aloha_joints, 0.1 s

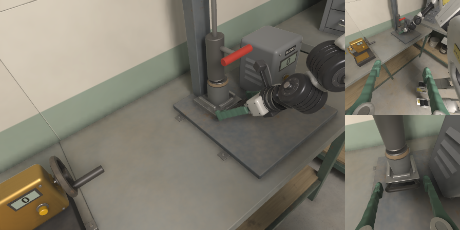R joints 59 104 -75 112 -7 -42 -52, 434 -788 925, 55 -55 -63, -71 -71 0, 120. L joints 126 38 -45 143 -66 16 -62, 350 15 1285, 10 -79 -60, -98 1 -17, 124. Torso joints 443. Camera 458 -204 1449, 23 -70 -68, -97 -17 -15
[2.195, 0.666, -0.788, 2.492, -1.152, 0.274, -1.083, 1.00, 1.025, 1.818, -1.311, 1.961, -0.116, -0.730, -0.916, 0.96, 0.443]

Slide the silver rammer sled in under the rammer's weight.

[2.195, 0.667, -0.786, 2.494, -1.152, 0.275, -1.081, 1.00, 1.010, 1.853, -1.339, 2.027, -0.045, -0.771, -0.932, 0.96, 0.443]
